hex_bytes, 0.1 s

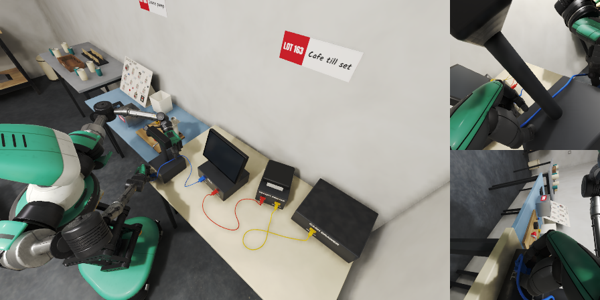R -384 914 636, 40 77 49, -73 -6 68, 7, tips 15 32 124, 16 62 125, 7 46 62, -10 43 56, -22 42 51. L -265 857 738, 15 93 -32, -49 36 79, 14, tips 14 -27 124, 15 -68 126, 6 -44 74, -10 -40 66, -22 -39 59. Base. Camera 963, 2 74 68, 100 -2 0

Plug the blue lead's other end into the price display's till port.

7FD7FF807800800800FFF800800800800800800800800800800800800800800800800800800800800800A34800800800800800800800800800800800800800800800800800800
